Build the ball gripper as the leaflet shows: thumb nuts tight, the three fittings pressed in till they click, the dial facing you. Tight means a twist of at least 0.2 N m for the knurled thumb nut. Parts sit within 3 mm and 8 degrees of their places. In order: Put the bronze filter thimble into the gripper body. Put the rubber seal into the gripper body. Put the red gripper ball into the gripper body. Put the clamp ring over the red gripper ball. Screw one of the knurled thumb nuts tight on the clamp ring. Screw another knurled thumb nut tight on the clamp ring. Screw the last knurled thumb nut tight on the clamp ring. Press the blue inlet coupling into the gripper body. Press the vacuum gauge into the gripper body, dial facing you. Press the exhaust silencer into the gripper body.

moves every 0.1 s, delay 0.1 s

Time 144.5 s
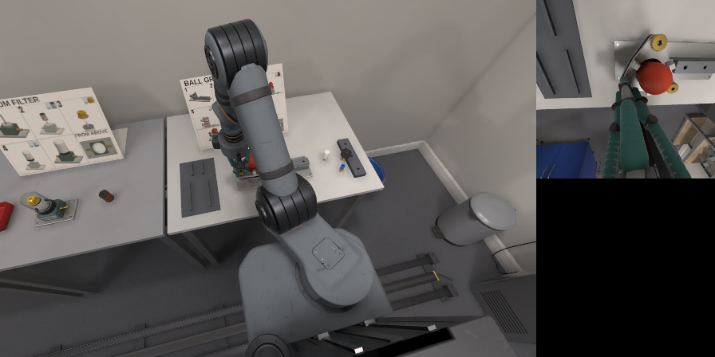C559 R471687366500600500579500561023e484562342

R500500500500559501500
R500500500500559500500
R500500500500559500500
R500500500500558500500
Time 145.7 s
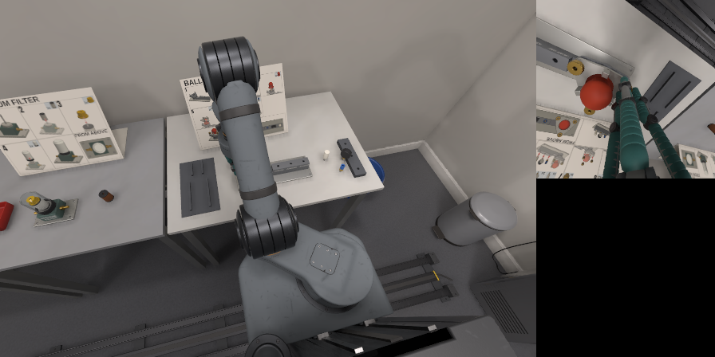C559 R471687367500600500464500407023e481565336

hold
R500500500500500500500
hold
hold
R500500500500500500510
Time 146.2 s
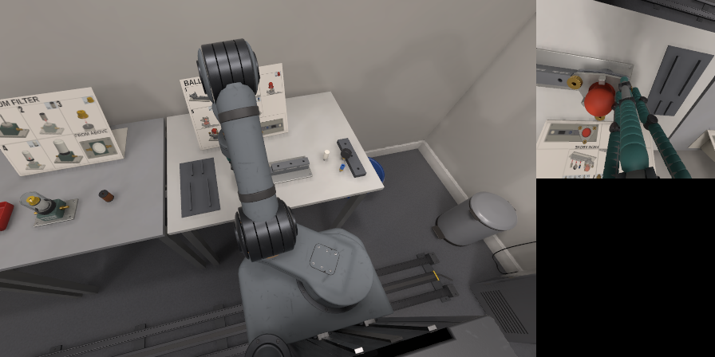C559 R471687366500600500459500409023e481565335

R500500500500500500507
hold
hold
R500498500500487500500
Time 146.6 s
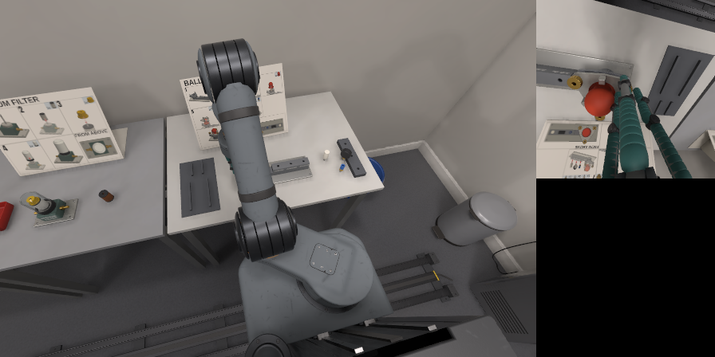C559 R471687366500600500459500409030e481565335

R500495500500463500500
R500493500500447500500
R499493499500443500500
R498495499500443500500
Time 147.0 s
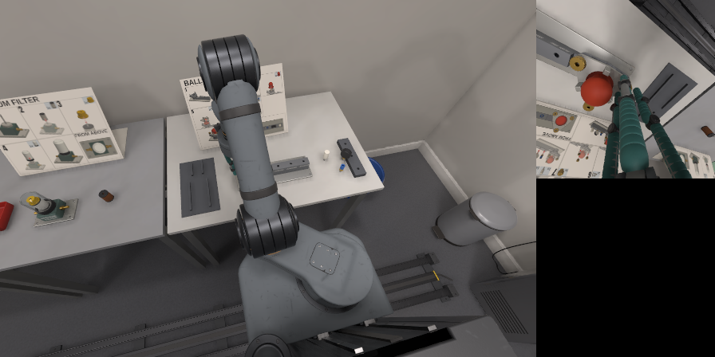C559 R471685366500600501516501401030e482562335

R498498499499443500500
R499500499499442500500
R500500499500442500500
R500500500500443500500
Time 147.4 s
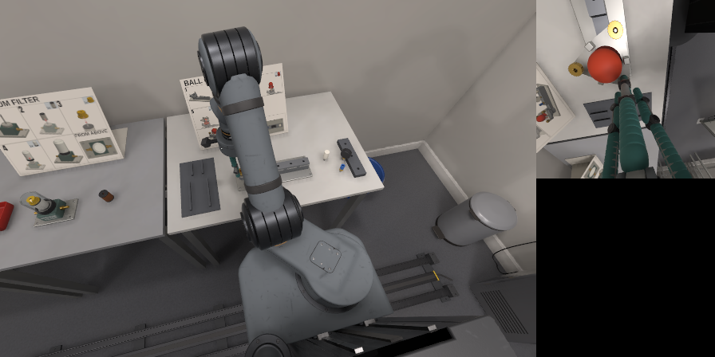C559 R471684366500600500586500449030e483560337

R500500500500443500500
R500500500500443500500
R500500500500443500500
R500500500500443500500
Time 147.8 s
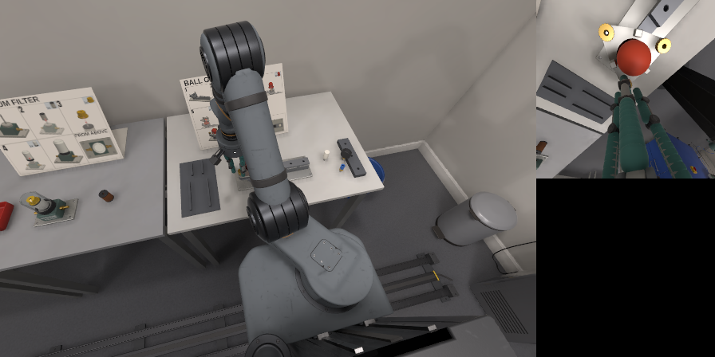C559 R471684366500600501595500533030e484559338

R500500500499442500500
R500500500499442500500
R500500500500443500500
R500500500500443500500
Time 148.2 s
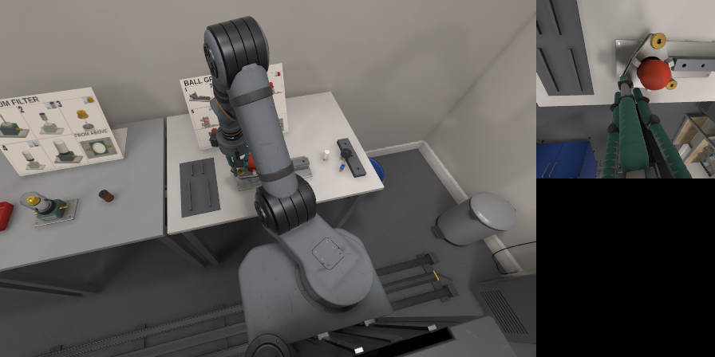C559 R471684366500600500536500593030e485559340

R500500500500443500500
R500500501500443500500
R501500501500442500500
R501502501500442500500
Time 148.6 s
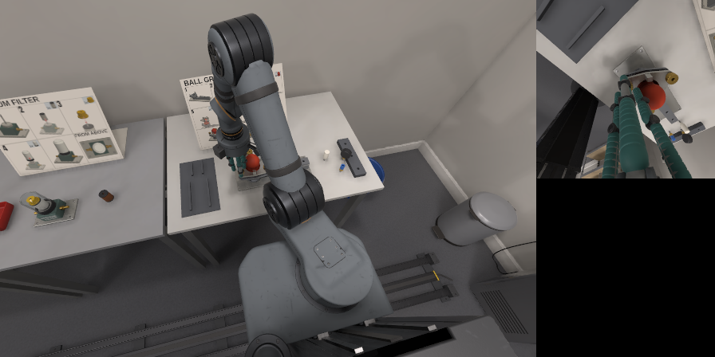C559 R471684366500600500451500587030e487559342

R502505502500443500500
R501506502500443500500
R500507501500443500500
R500505500500452500500
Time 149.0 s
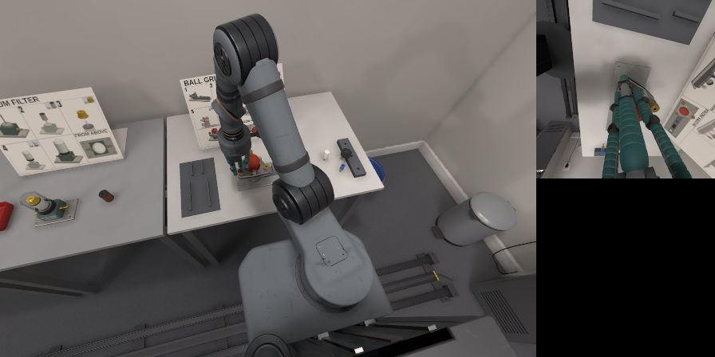C559 R471686366500600500402500519030e488561344

R500502499500468500500
R500500500500484500484e498499500
hold
hold
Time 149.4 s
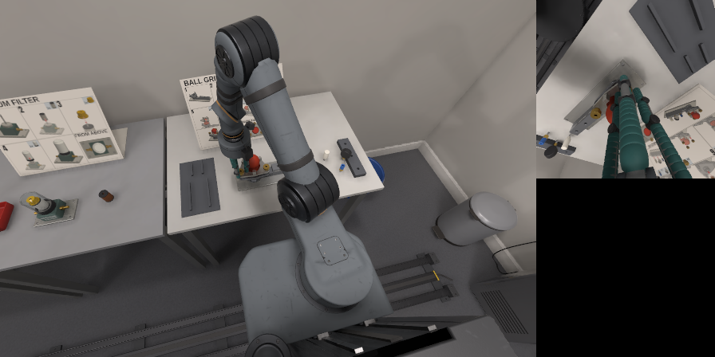C559 R471687367500600500403500477029e488561345

R500500500500500500500
hold
hold
hold
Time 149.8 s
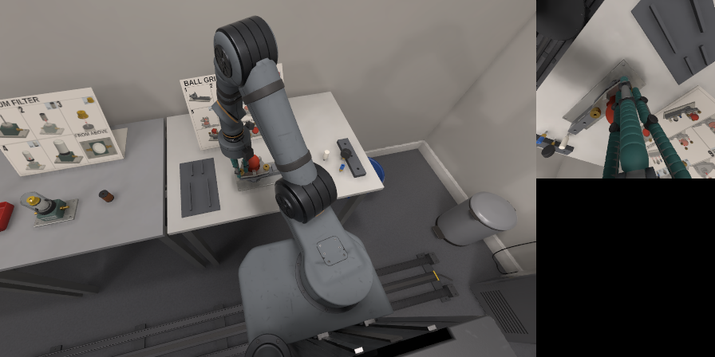C559 R471687366500600500403500477023e488562345

hold
R499500500501514500500
R499500500501537500500
R499500500500553501500
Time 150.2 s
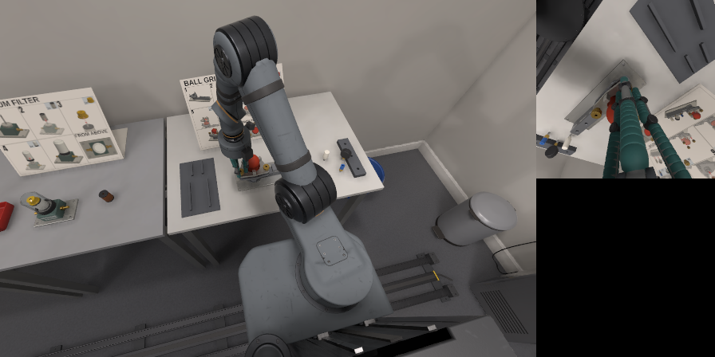C559 R471687366500600500400500493023e487561344

R499500500500559501500
R499500500500559501500
R499500500500559500500
R499500500500560500500
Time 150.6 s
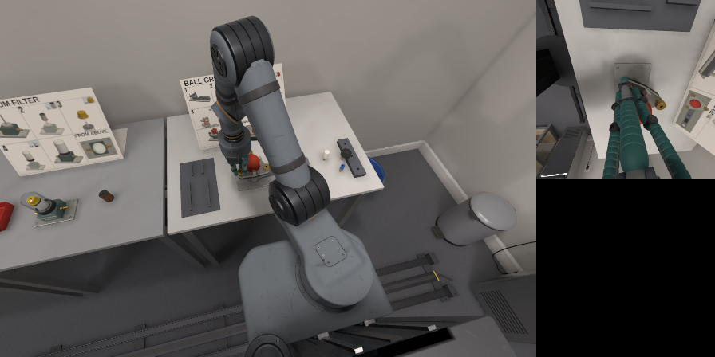C559 R471687366500600500430500572023e486561344

R499500500500560501500
R500500500500560501500
R500500500500559501500
R500500500500559501500
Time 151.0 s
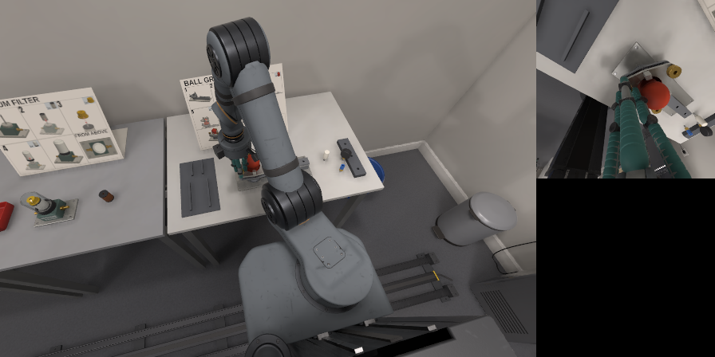C559 R471687366500600500513500599023e485561343

R500500500500559501500
R500500500500559501500
R500500500500558500500
R500500500500558500500
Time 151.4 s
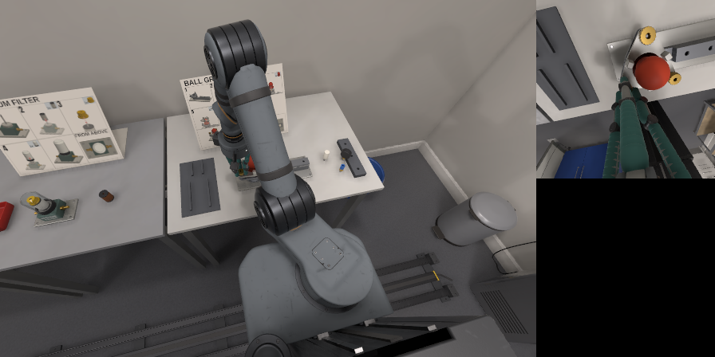C559 R472687366500600500585500552023e484562342

R500500500500559501500
R500500500500559501500e497503492
R500500500500559500500
R500500500501559500500
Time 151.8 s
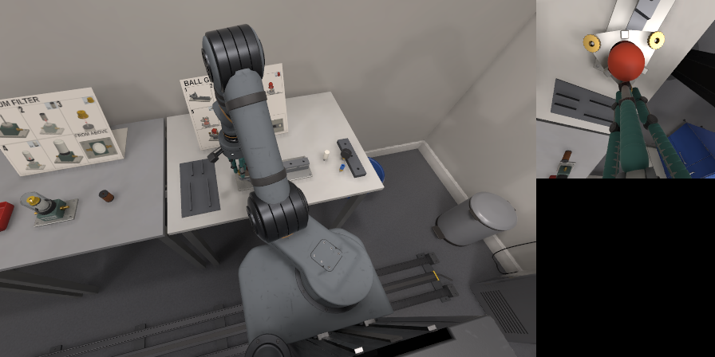C559 R471687366500600500594500466023e482563339

R500500500500558500500
R500500500500558500500
R500500500500559500500
R500500500500559500500
